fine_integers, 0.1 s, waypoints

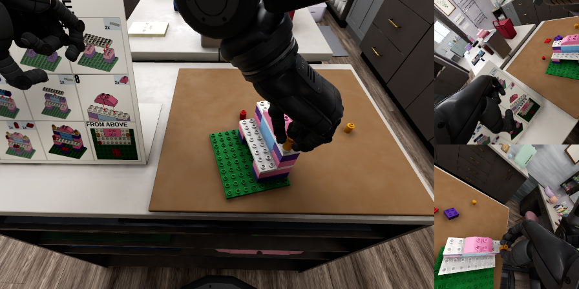R 374 -99 135, 1 0 -100, -22 -97 0, 7, tips 15 36 124, 24 57 125, 6 59 126, -10 43 56, -22 42 51. L 409 223 222, 0 0 -100, -94 34 0, 21, tips 16 -22 107, 17 -72 108, 7 -44 74, -10 -41 66, -21 -39 59. Base. Head 2 42. Camera 169 5 386, 60 2 -80, 3 -100 0
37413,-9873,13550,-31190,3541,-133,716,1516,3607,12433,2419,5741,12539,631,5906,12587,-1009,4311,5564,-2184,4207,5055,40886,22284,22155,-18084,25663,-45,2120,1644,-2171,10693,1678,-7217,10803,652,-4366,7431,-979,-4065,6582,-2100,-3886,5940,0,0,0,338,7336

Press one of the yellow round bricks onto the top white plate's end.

37567,-9875,12959,-31280,2942,-18,0,1516,4671,12107,2301,5266,12365,604,5205,12287,-1047,4161,5604,-2122,4158,5099,40892,22264,22154,-18073,25639,-42,2138,1694,-2196,10727,1681,-7223,10800,653,-4367,7442,-985,-4063,6592,-2074,-3890,5947,7,-1,-3,477,7348
